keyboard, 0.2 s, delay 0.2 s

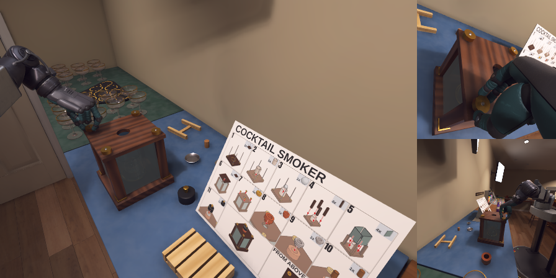R -377 377 638, 0 100 0, 100 0 4, 21, tips 15 29 122, 23 65 123, 6 64 122, -8 28 67, -17 30 58. Base. Camera 1457, -1 56 83, 100 2 0

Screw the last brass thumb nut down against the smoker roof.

> d1 e2 x15
